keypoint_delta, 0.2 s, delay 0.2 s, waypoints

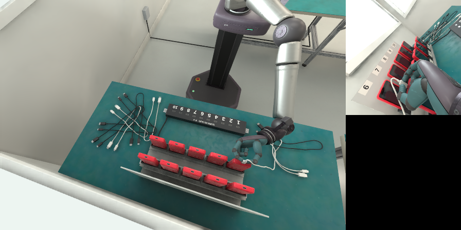R 220 598 102, -39 -1 -92, -92 5 39, 2, tips 18 34 107, 18 56 109, 7 45 63, -10 43 56, -22 42 51. Base. Camera 754, -5 89 45, 100 6 0

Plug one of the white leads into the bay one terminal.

R491496502517517496524515489t502520487i504481486m500499500r500500500l500500500 B500500500
